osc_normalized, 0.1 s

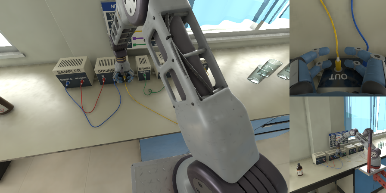R 893 225 44, -6 -1 -100, -1 100 -1, 33, tips 19 -26 132, 18 23 130, -18 24 131, -18 -24 131. Base. Head -9 49. Camera 304 178 538, 65 -10 -75, -15 -99 0

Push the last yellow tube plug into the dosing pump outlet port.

[0.000, 0.000, 0.000, 0.000, 0.000, 0.000, 0.43, 0.000, 0.000, 0.000, 0.000, 0.000, 0.000, 0.000, -0.007, 0.001, 0.000, 0.009, -0.001, 0.000, 0.000, 0.000, 0.000, 0.000]
